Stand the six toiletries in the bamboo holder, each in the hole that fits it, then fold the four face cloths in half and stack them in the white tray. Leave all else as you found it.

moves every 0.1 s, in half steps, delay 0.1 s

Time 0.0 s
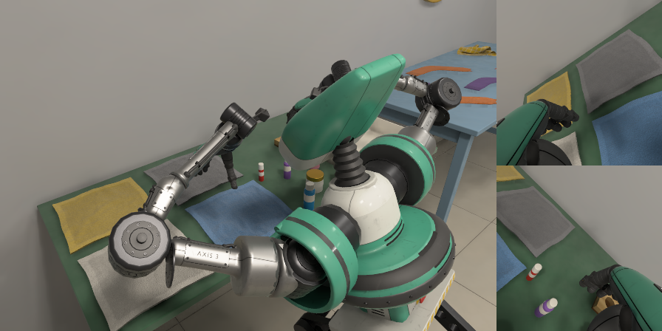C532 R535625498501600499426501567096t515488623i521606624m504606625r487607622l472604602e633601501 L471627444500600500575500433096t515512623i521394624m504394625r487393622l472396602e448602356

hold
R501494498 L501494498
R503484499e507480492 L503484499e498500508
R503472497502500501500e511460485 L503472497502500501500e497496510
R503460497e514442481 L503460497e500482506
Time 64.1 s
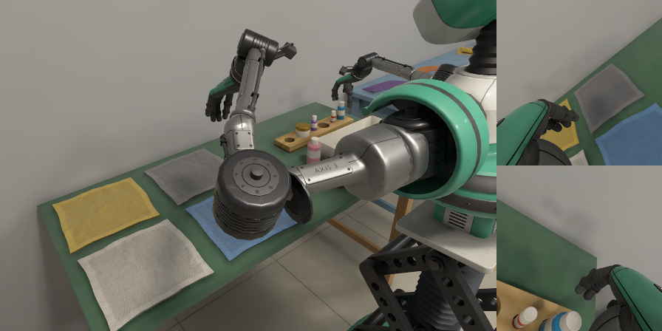C532 R590644609500600501455499590073t514503624i524591625m507591625r490540566l479539559e645596515 L485589444500600500562500422096t515512623i521394624m504394625r487393622l472396602e495569344

R486420471498498499500
R474434448498496499500
R465462430500494500500
R460484419499494502500
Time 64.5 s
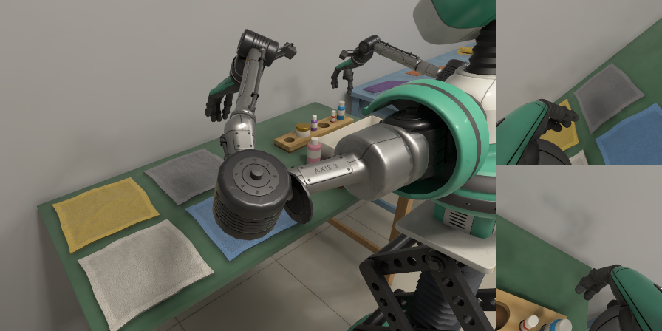C532 R586628601500600501454499589073t514503624i524591625m507591625r490540566l479539559e651593516 L485589444500600500562500422096t515512623i521394624m504394625r487393622l472396602e495569344

R458498414497494501500
R456500411498494499500
R456502411498494499500
R456502413498494499500
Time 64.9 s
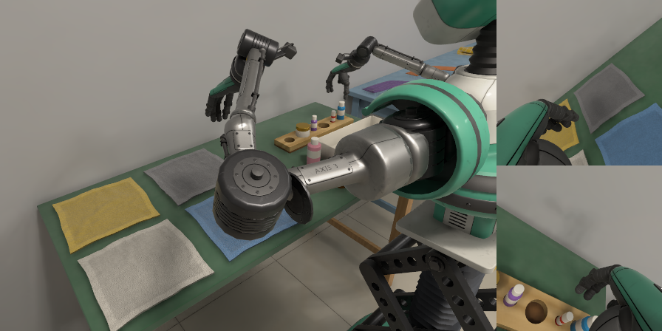C532 R578627585500600501451499587073t514503624i524591625m507591625r490540566l479539559e658597514 L486589444500600500562500422096t515512623i521394624m504394625r487393622l472396602e495569344

R456502413498494499500
R456502413498492499500e501508496
R456500413497492501500
R458500414498494499500
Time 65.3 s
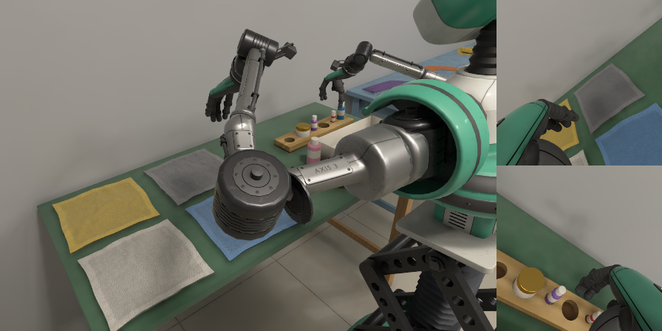C532 R568628564500600500446500584073t514503624i524591625m507591625r490540566l479539559e659599512 L486589444500600500562500422096t515512623i521394624m504394625r487393622l472396602e495569344

R456500411498494499500
R456500411498494499500
R458500414500494500500
R458502414500494500500
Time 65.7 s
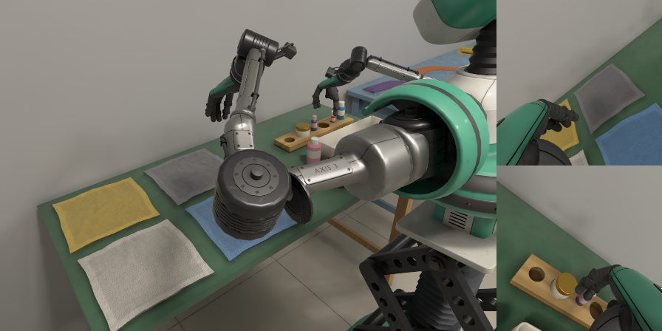C532 R559628545500600500443500582073t514503624i524591625m507591625r490540566l479539559e656602511 L486589444500600500562500422096t515512623i521394624m504394625r487393622l472396602e495569344

R458504414498494499500
R458510418498494499500e466512496
R463534430500494500500
R472560447
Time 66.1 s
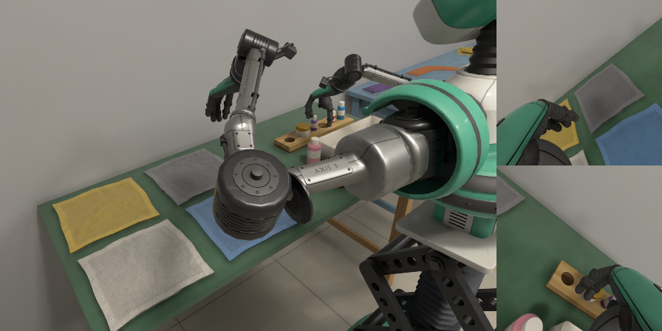C532 R551629527500600500439500579073t514503624i524591625m507591625r490540566l479539559e649606510 L486589444500600500562500422096t515512623i521394624m504394625r487393622l472396602e495569344

R486574471498498499500
R497572491
R501562498
R500552500
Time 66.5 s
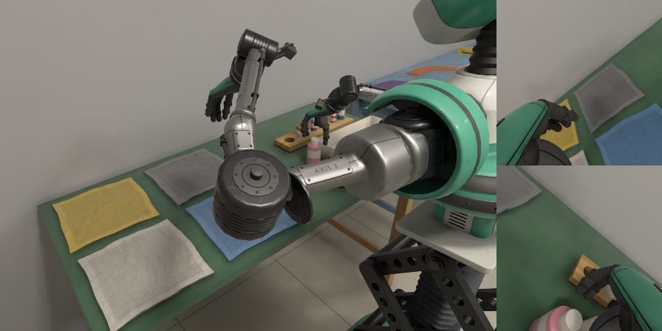C532 R548644522500600499438501578073t514503624i524591625m507591625r490540566l479539559e648611507 L486589444500600500562500422096t515512623i521394624m504394625r487393622l472396602e495569344

R500538500
R500526500
R500514500
hold
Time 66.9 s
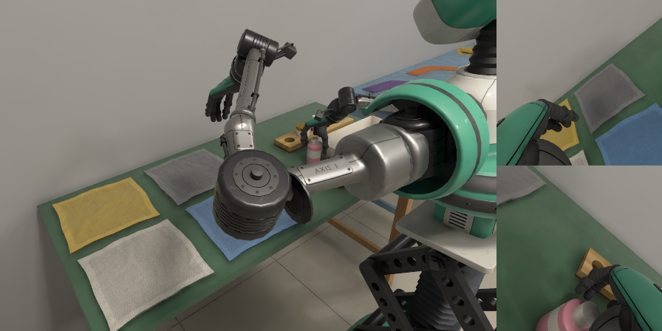C532 R548651521500600499438501578073t514503624i524591625m507591625r490540566l479539559e649614505 L486589444500600500562500422096t515512623i521394624m504394625r487393622l472396602e495569344

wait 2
Rt501506500i500494500m500495500
hold
Ri500494500m500495500
Rt500505500i500494500m500495500
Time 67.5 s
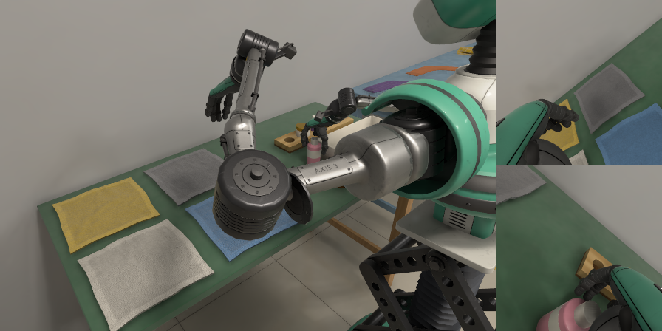C532 R548652522500600499438501578065t515507624i524587625m507588625r490540566l479539559e649614505 L486589444500600500562500422096t515512623i521394624m504394625r487393622l472396602e495569344

Rt500505500i500494500m500495500
Ri500495500m500495500
Rt500504500i500495500m500495500
Rt500504500i500495500m500495500
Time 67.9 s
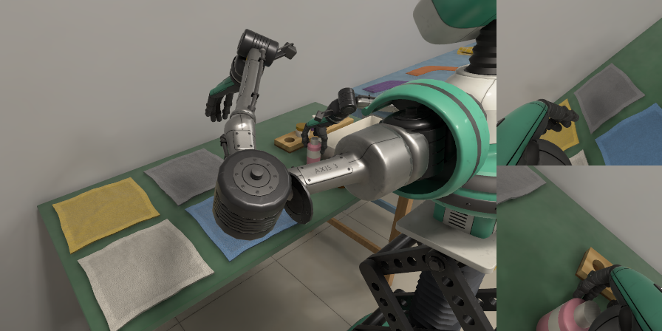C532 R548652522500600499438501578055t515511624i523581625m506583625r490540566l479539559e649614505 L486589444500600500562500422096t515512623i521394624m504394625r487393622l472396602e495569344

Rt500504500i500495500m500495500
Rt500504500i500495500m500495500
Rt500504500i500501500m500495500
Rt500504500m500495500
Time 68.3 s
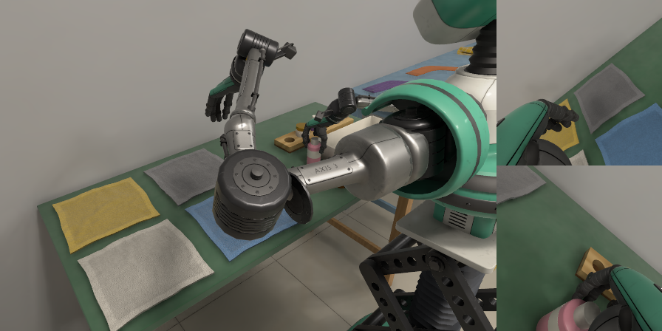C532 R548652522500600499438501578045t515516624i524576625m506577625r490540566l479539559e649614505 L486589444500600500562500422096t515512623i521394624m504394625r487393622l472396602e495569344

Rt500501500i500499500m500499500
Rt500508499i500495500m500496499r500500499l500501500
Rt501515497i499491499m500493497r500500497l501501498
Rt501521496i499490498m500490497
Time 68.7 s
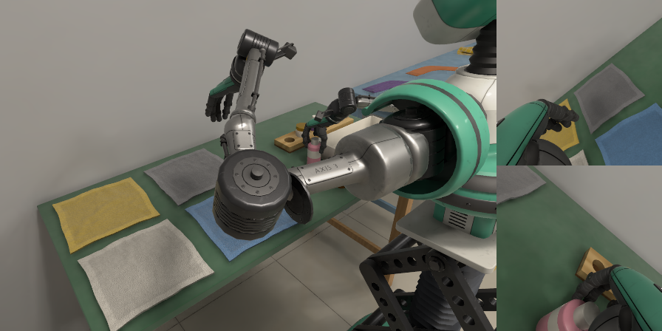C532 R548652522500600499438501578043t515517625i524575625m506574626r490540566l478539559e649614505 L486589444500600500562500422096t515512623i521394624m504394625r487393622l472396602e495569344

Rr500500497l501501497
Rt501521496i499489498m499489497r500500497
Rl500500498
Rt501514498i499493499m500492498r500500497l500500498
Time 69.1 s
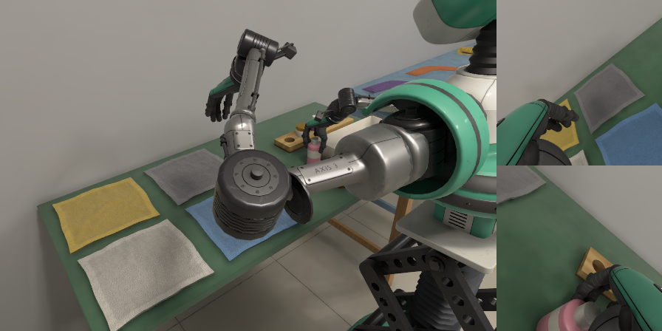C532 R548652522500600499438501578039t515519624i524573625m506573625r490540562l479540556e649614505 L486589444500600500562500422096t515512623i521394624m504394625r487393622l472396602e495569344

Rl500500498
R500492500m500493498r500500497l500501498
R500480500l500501498
R500464500
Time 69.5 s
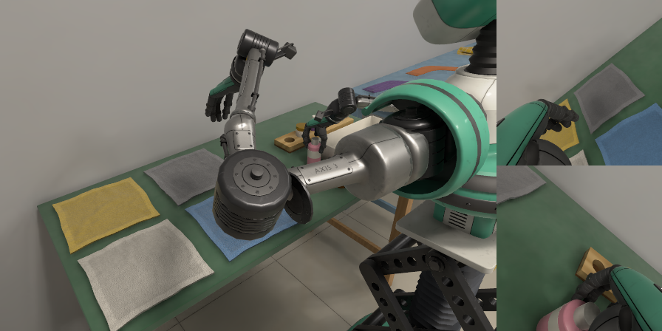C532 R548652522500600499438501578040t515518624i523573625m506573625r491540559l479540554e649614505 L486589444500600500562500422096t515512623i521394624m504394625r487393622l472396602e495569344

R501448498t502515497r499501499l500501498e496480513
R501430498t502516497i499492499m500492498
R500416500t502518496i499491498
R501410504t502520496i499490498m500490497r500501499
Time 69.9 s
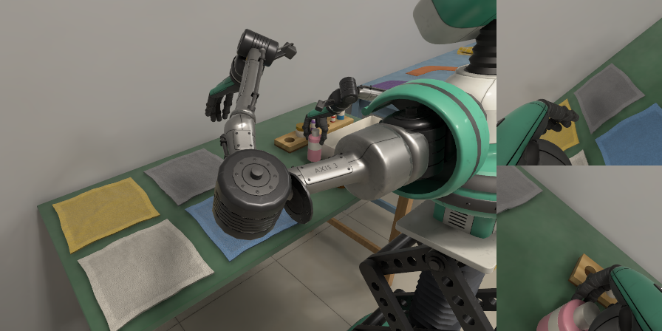C532 R548641521500600499438500579040t515518624i523574625m506573625r490541557l478542551e648611507 L486589444500600500562500422096t515512623i521394624m504394625r487393622l472396602e495569344

R505410512t502521496i499489498
R511424531500500500500r500502499
R518446556500502500500
R522470576
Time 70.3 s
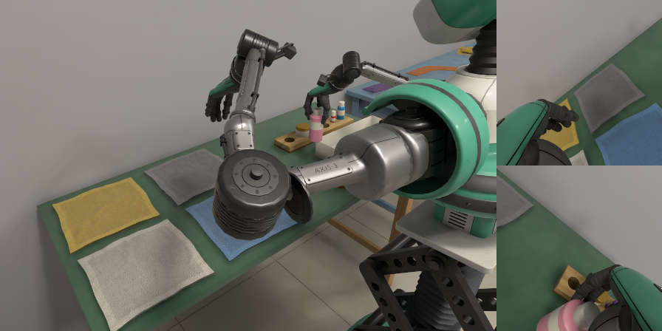C532 R549624525500600500438500579039t515519624i524573625m506573625r490542556l478542551e645605511 L485589444500600500562500422096t515512623i521394624m504394625r487393622l472396602e495569344

R526488586500504500500
R527496588e525482508
R528496586501504503500
R528498586
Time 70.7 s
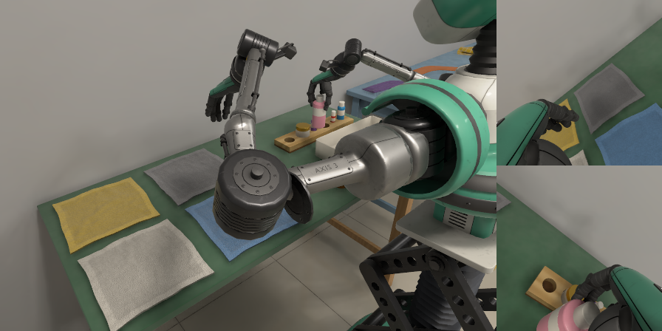C532 R554620542500600499440501580039t515519625i524573625m506573625r490543556l478542551e649601512 L486589444500600500562500422096t515512623i521394624m504394625r487393622l472396602e495569344

R528498586502504501500
R528498586
R528498586502504501500
R528498586
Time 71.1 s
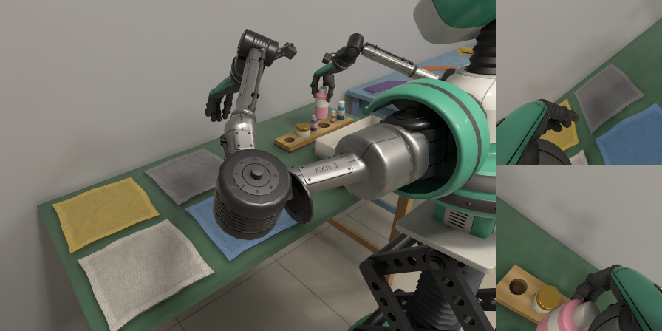C532 R559620558500600500441500581039t515519625i524573625m506573625r490543556l478542551e650598514 L486589444500600500562500422096t515512623i521394624m504394625r487393622l472396602e495569344

R528498586
R526500584502504501500
R526506584
R524524572502504501500
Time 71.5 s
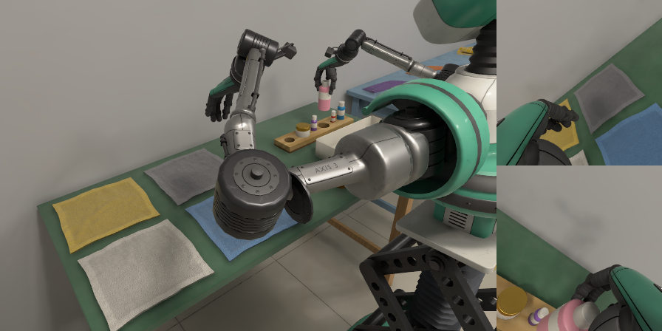C532 R564620577500600500443500582039t515519625i524573625m506573625r490543556l478542551e648595515 L486589444500600500562500422096t515512623i521394624m504394625r487393622l472396602e495569344

R517550553
R509568532
R504572514
R499564502
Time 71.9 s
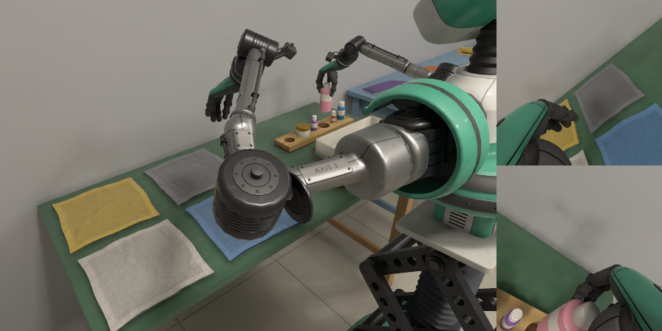C532 R569630592499600500445500583039t515519625i524573625m506573625r490543556l478542551e644595515 L486589444500600500562500422096t515512623i521394624m504394625r487393622l472396602e495569344

R501554498
R501540498
R501530498
R499516497e502500501
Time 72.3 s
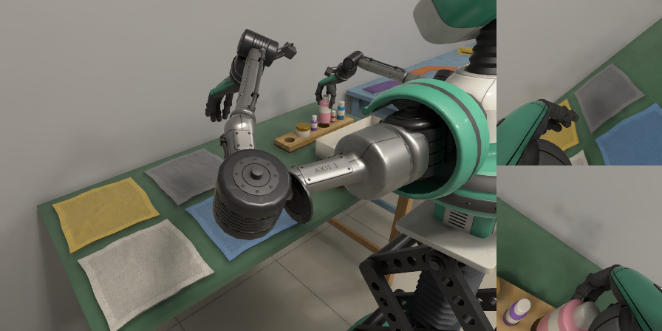C532 R569641592499600500445500583039t515519625i524573625m506573625r490543556l478542551e644600513 L485589444500600500562500422096t515512623i521394624m504394625r487393622l472396602e495569344

R501506498e503496503
hold
R500498500
hold
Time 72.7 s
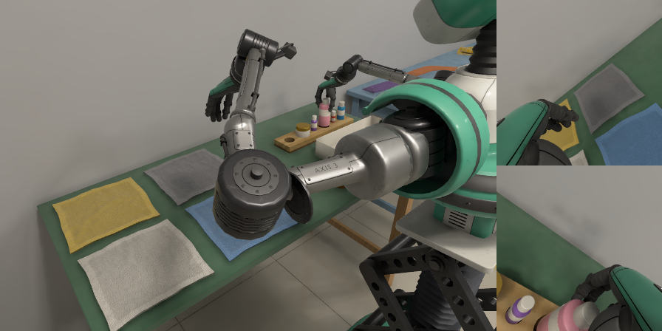C532 R569644592499600500445499583039t515519625i524573625m506573625r490543556l478542551e644600513 L486589444500600500562500422096t515512623i521394624m504394625r487393622l472396602e495569344

hold
R501498498
R499504497
R501510498
R501516498
R500518500
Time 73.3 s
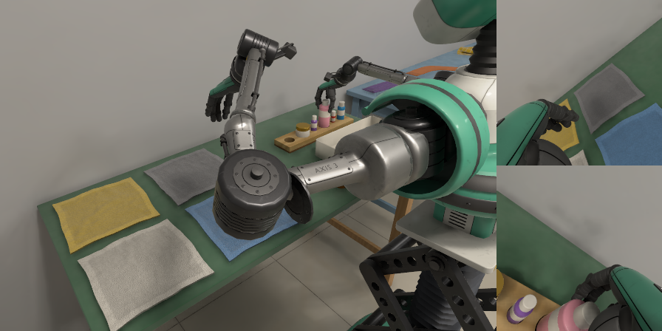C532 R568645592499600500445499583039t515519625i524573625m506573625r490543556l478542551e644600513 L486589444500600500562500422096t515512623i521394624m504394625r487393622l472396602e495569344

R500518500
R500516500
R501510498
R501504498t501520495
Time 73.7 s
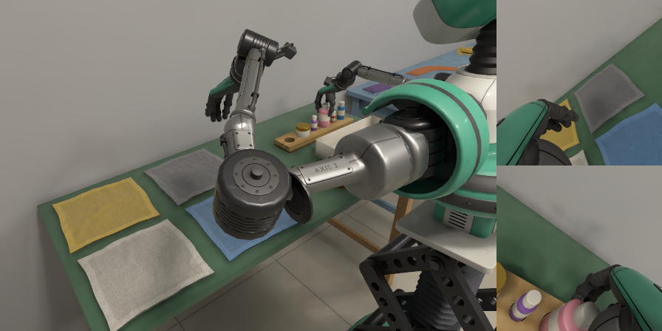C532 R568650592499600500445499583039t515519625i524573625m506573625r490543556l478542551e643601512 L486589444500600500562500422096t515512623i521394624m504394625r487393622l472396602e495569344

hold
hold
Rt501510498i500495499m500495499
Rt501500500i500499500m500499500
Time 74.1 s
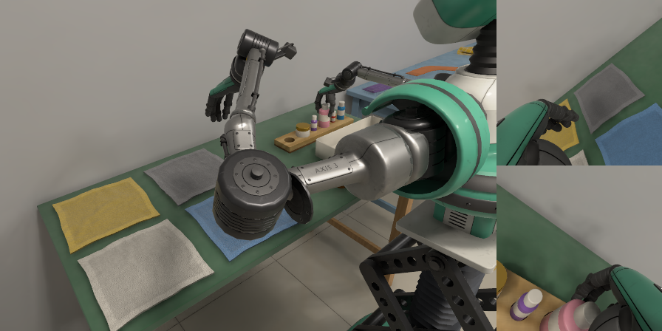C532 R568650592499600500445499583039t515519624i524573625m506573625r490543556l478542551e643602512 L486589444500600500562500422096t515512623i521394624m504394625r487393622l472396602e495569344

R500500500t500499500i500501500m500501500
Rt500499500i500502500m500502500
Rt500499500i500502500m500502500
Rt500498500i500503500m500503500
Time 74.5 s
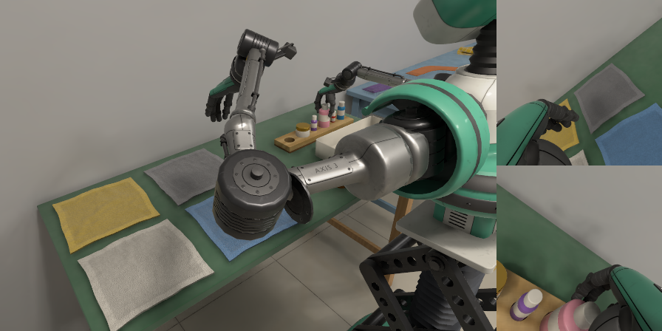C532 R568650592499600500445499583044t515516624i524575626m506575626r490543556l478542551e643602512 L486589444500600500562500422096t515512623i521394624m504394625r487393622l472396602e495569344

Rt500492500i500508500m500508500r500499502l500498502
Rt500490500i500511500m500511500r500498506l501497503
Rr500499505l500499504
Rt500496500r500499503l500499503
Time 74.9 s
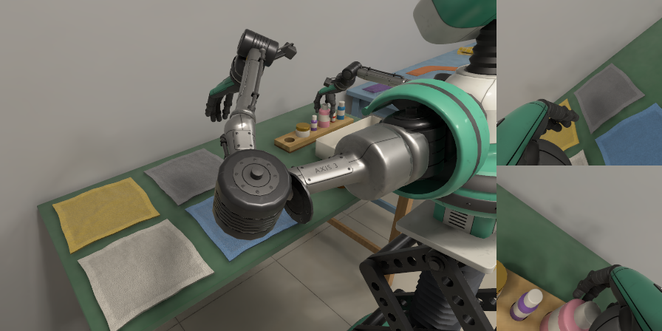C532 R568650592499600500445499583061t515508624i524585626m506584626r490541560l478539553e643602512 L486589444500600500562500422096t515512623i521394624m504394625r487393622l472396602e495569344

Rr500500502l500500502
Rr500500502l500500502
Rr500500502l501500502
Rr500500502
Rr500500502l501500502
Rr500500502
Rl500500502
R500492500r500499501
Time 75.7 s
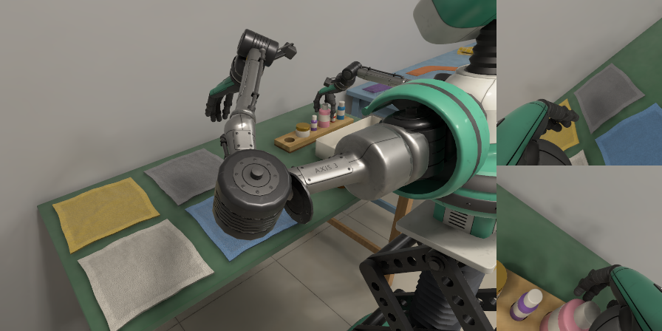C532 R568650592499600500445499583066t515506624i524587626m506587626r490541565l479539558e643602512 L486589444500600500562500422096t515512623i521394624m504394625r487393622l472396602e495569344

R500480500
R500464500
R501448498
R499432496
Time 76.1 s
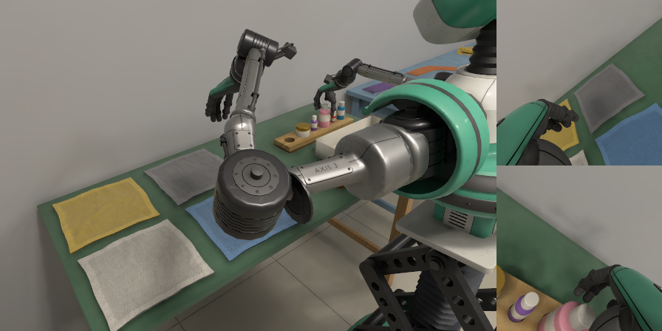C532 R568646592499600501445499583066t515506624i524587626m506587626r490540566l479539560e644601513 L486589444500600500562500422096t515512623i521394624m504394625r487393622l472396602e495569344

R499420489
R499422470
R499440443498496499500
R498464424
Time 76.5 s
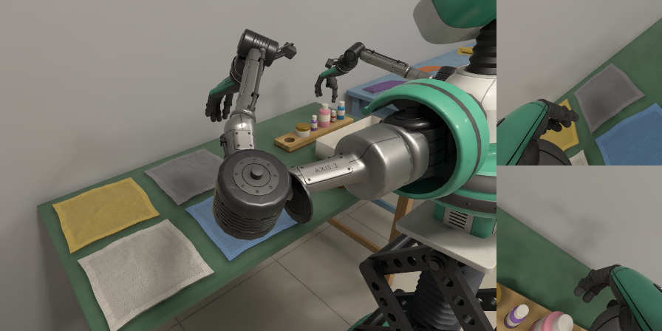C532 R568631589499600501445499583066t515506624i524587626m506587626r490540566l479539560e647597514 L485589444500600500562500422096t515512623i521394624m504394625r487393622l472396602e495569344

R496486411498496499500
R496498406498494499500e547510491
R496502406498494499500
R496502406498494499500
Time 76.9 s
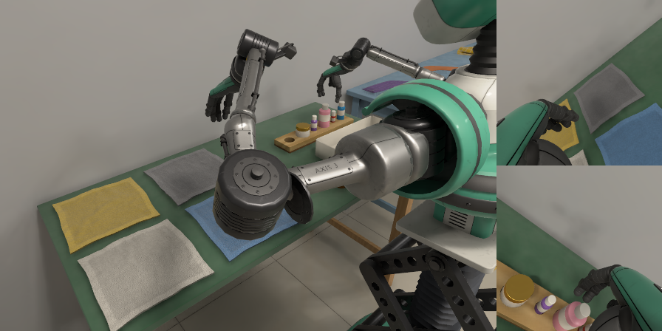C532 R568626571499600501442499581066t515506624i524587626m506587626r490540566l479539560e656599513 L486589444500600500562500422096t515512623i521394624m504394625r487393622l472396602e495569344

R494502404
R496502405498496499500
R496502405498494499500
R496502405498494499500
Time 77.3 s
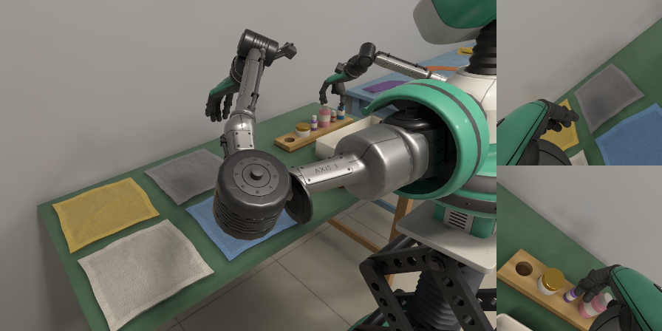C532 R567626551499600501440499580066t515506624i524587626m506587626r490540566l479539560e663601511 L486589444500600500562500422096t515512623i521394624m504394625r487393622l472396602e495569344

R494502404498494499500
R494502406
R496502406498496499500
R496500406498494499500e494506498
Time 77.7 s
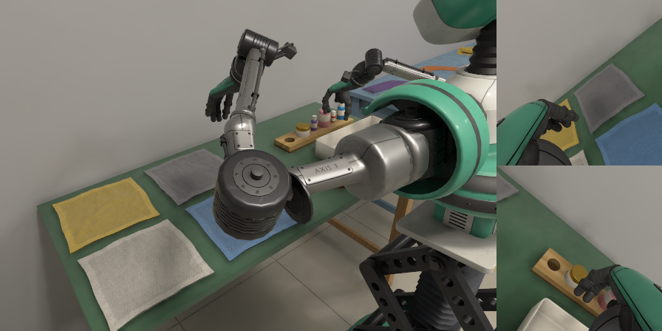C532 R567626531499600501437499577066t515506624i524587626m506587626r490540566l479539560e665603509 L486589444500600500562500422096t515512623i521394624m504394625r487393622l472396602e495569344

R496500405499494497500
R496500406499494497500
R496502406
R495508408500496500500
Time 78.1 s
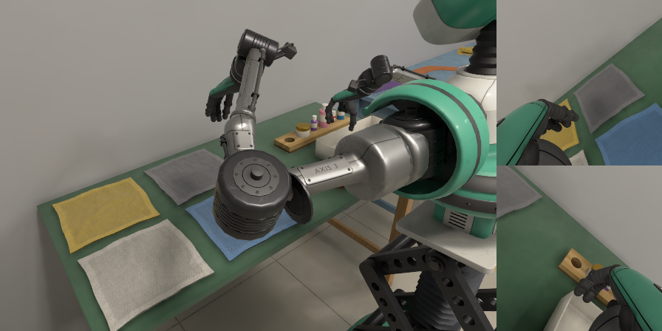C532 R566626511500600500434500575066t515506624i524587626m506587626r490540566l479539560e663605509 L486589444500600500562500422096t515512623i521394624m504394625r487393622l472396602e495570344

R496520413500496500500
R497544430498496499500
R499568456
R500580479500498500500
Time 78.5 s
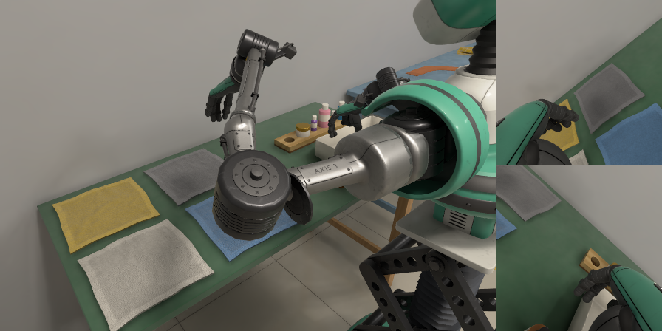C532 R566631493500600500432500573066t515506624i524587626m506587626r490540566l479539560e658611506 L485589443500600500562500422096t515512623i521394624m504394625r487393622l472396602e495570344

R500578494
R500568500e520508489
R502554501
R502542501
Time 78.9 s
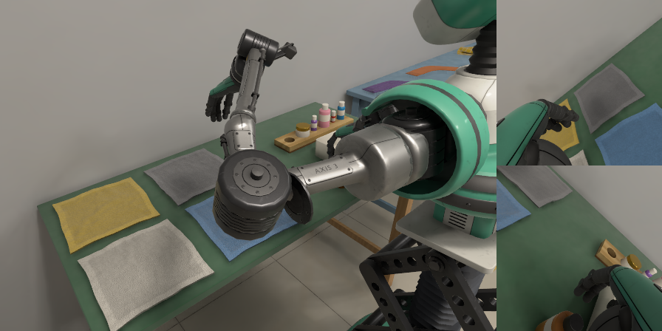C532 R566647491500600500431500573066t515506624i524587626m506587626r490540566l479539560e662615502 L486589444500600500562500422096t515512623i521394624m504394625r487393622l472396602e495570344

R500532500
R499520502
hold
hold
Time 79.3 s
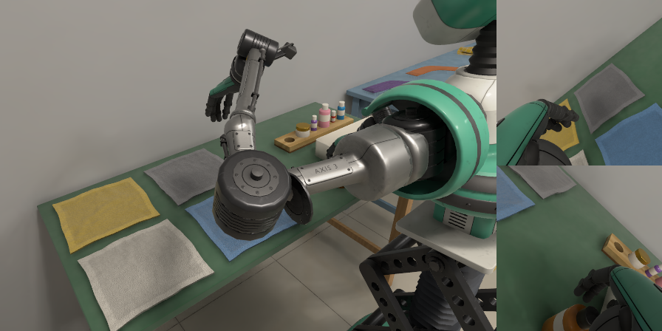C532 R566654491500600500431500573066t515506624i524587626m506587626r490540566l479539560e664616501 L486589444500600500562500422096t515512623i521394624m504394625r487393622l472396602e495570344

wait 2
R503498499t500503500i500498500m500497500
Rt500505500i500496500m500495500
R503500499t500505500i500496500
Rt500505500i500496500m500495500
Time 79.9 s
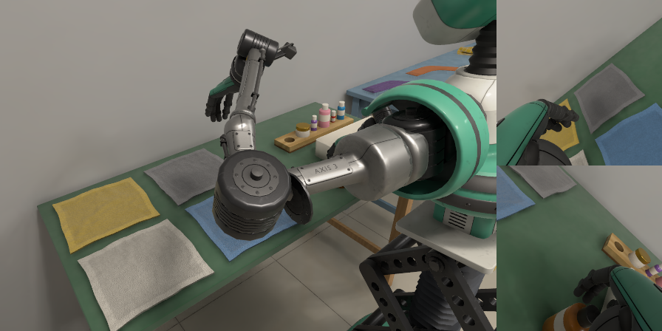C532 R566654491500600500431500573062t515508624i524585626m506585626r490540566l479539560e664616501 L486589444500600500562500422096t515512623i521394624m504394625r487393622l472396602e495570344

Rt500504500i500495500m500495500
Rt500504500i500495500m500494500
Rt500504500i500495500m500494500
Rt500504500i500495500m500494500
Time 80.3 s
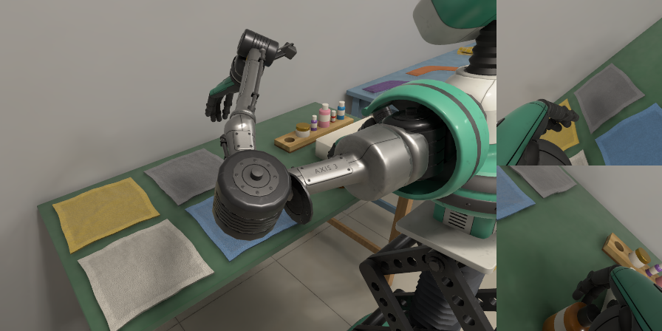C532 R566654490500600500431500573052t515513624i524580626m506579626r490540566l479539560e664616501 L486589444500600500562500422096t515512623i521394624m504394625r487393622l472396602e495570344

Rt500504500i500494500m500494500
Rt500504500i500494500m500494500
Rt500504500i500494500m500494500
Rt500504500i500494500m500494500
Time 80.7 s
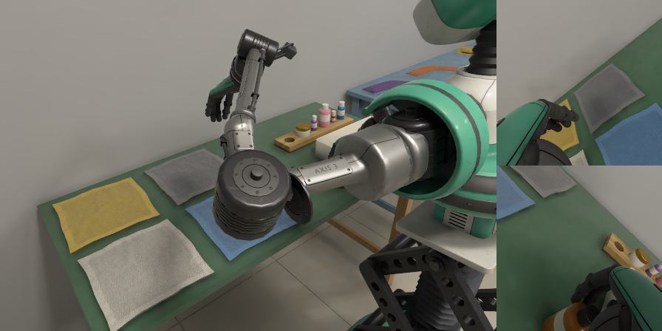C532 R566654491500600500431500573039t515518624i524573626m506571626r490540566l479539560e664616501 L486589444500600500562500422096t515512623i521394624m504394625r487393622l472396602e495570344

Rt500499500i500494500m500499499
Ri500494500
Rt500504499i500498499m500496498
Rt501513498i499497498m500493498r500500498l500500498
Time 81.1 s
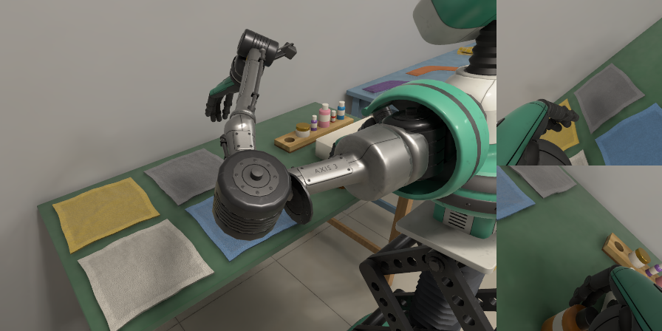C532 R566654491500600500431500573035t515517625i524567626m506569625r490540566l479539560e664616501 L486589444500600500562500422096t515512623i521394624m504394625r487393622l472396602e495570344

R500498500t501512498i499498499m500494499r500500497l501500497
R500486500t501513498i499496499m500494499
R500470500t500514498i499494499m500493498r500500497l501501497
R500452500m499492497r500500497
